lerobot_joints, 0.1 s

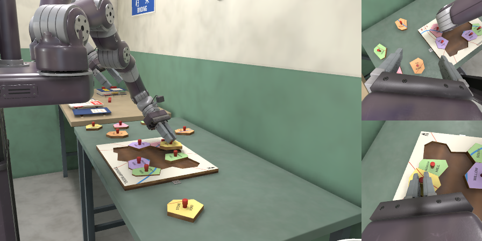R joints -48 73 50 13 134 -75 138, 454 13 70, 31 -69 -65, -91 -42 1, 13. L joints 58 29 15 134 84 43 -9, 319 319 252, 55 -40 -73, -69 -72 -13, 94. Torso joints 834. Base. Camera -36 -1005 431, 45 86 -25, 89 -46 2
{"right_j1.pos": -47.6, "right_j2.pos": 73.1, "right_j3.pos": 50.3, "right_j4.pos": 12.5, "right_j5.pos": 133.8, "right_j6.pos": -74.7, "right_j7.pos": 138.2, "right_grip.pos": 14, "left_j1.pos": 58.3, "left_j2.pos": 28.7, "left_j3.pos": 15.5, "left_j4.pos": 134.1, "left_j5.pos": 84.4, "left_j6.pos": 43.1, "left_j7.pos": -8.8, "left_grip.pos": 100, "t1.pos": 834.3, "forward.pos": 0.0, "left.pos": 0.0, "turn_left.pos": 0.0}

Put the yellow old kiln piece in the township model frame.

{"right_j1.pos": -47.6, "right_j2.pos": 75.1, "right_j3.pos": 46.3, "right_j4.pos": 15.8, "right_j5.pos": 133.9, "right_j6.pos": -74.2, "right_j7.pos": 139.3, "right_grip.pos": 0, "left_j1.pos": 58.3, "left_j2.pos": 28.6, "left_j3.pos": 15.0, "left_j4.pos": 134.4, "left_j5.pos": 84.0, "left_j6.pos": 43.2, "left_j7.pos": -8.4, "left_grip.pos": 100, "t1.pos": 833.0, "forward.pos": -0.2, "left.pos": -0.1, "turn_left.pos": 0.0}
